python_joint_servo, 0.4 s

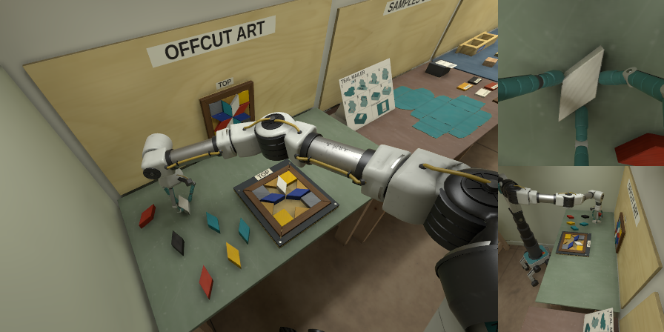R joints 80 38 -94 55 89 -76 -28, 703 -408 29, 0 0 -100, 69 72 0, 41, tips 0 -28 200, 23 14 200, -23 14 199. Torso joints 432. Base. Camera 302 43 788, 18 -66 -73, -98 -21 -5
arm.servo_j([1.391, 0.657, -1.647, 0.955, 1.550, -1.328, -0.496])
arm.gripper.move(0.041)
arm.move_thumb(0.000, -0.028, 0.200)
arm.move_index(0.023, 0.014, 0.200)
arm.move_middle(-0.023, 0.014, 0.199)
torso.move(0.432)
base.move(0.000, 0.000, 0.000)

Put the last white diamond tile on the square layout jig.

arm.servo_j([1.436, 0.743, -1.635, 1.107, 1.541, -1.380, -0.415])
arm.gripper.move(0.027)
arm.move_thumb(0.000, -0.023, 0.198)
arm.move_index(0.019, 0.010, 0.198)
arm.move_middle(-0.020, 0.010, 0.198)
